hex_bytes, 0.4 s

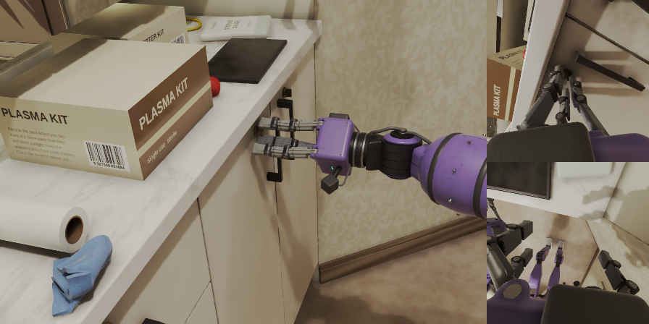R 145 280 1187, 0 100 0, 37 0 93, 128. L -1 509 883, -93 0 37, 22 80 56, 7. Camera 1322, -5 53 84, 100 9 0

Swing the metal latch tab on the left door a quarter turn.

80080080080080080000180C7C88078077FCBCAEED
